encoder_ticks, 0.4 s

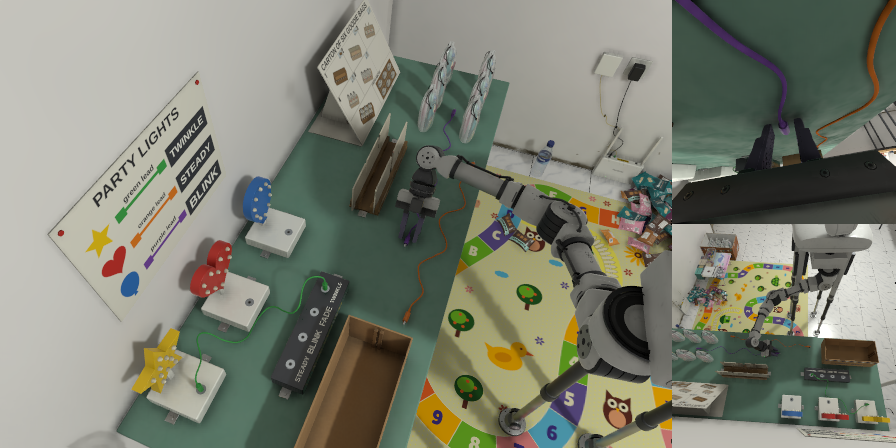R joints 86 73 -83 70 112 -99 -100, 643 -337 16, 5 65 -76, -100 7 0, 29. Torso joints 573. Base. Camera 630 452 1105, 16 -57 -80, -96 -28 0
3027,2881,1101,2843,3321,926,913,29,573,0,0,2048

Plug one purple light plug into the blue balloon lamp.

3029,2880,1099,2847,3316,930,912,2,573,0,0,2048
